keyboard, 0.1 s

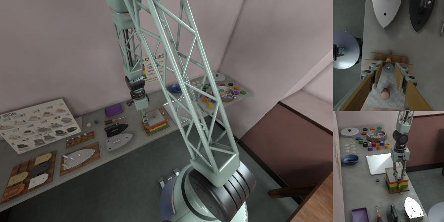R -175 694 533, 0 100 0, -45 0 89, 36. Base. Head -28 49. Camera 838, 0 75 66, 100 0 0

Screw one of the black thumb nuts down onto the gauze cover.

> d1 q9
